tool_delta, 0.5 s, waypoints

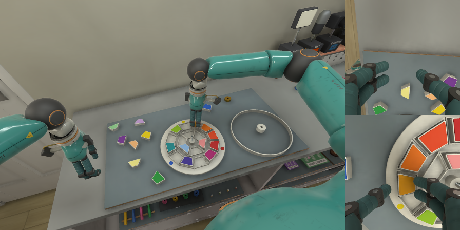R 55 527 455, 0 100 0, -25 0 -97, 35, tips 0 -26 146, 12 25 146, -12 26 147. L -298 473 245, 0 100 0, -26 0 97, 42, tips 0 30 146, 12 -29 147, -12 -28 146. Base. Camera 591, -7 73 68, 100 9 0

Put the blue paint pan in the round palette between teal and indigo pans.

R527398504500500519508t500496500i500504500m500503500 L500499501500500500499t500500500i500500500m500500500 B499500500
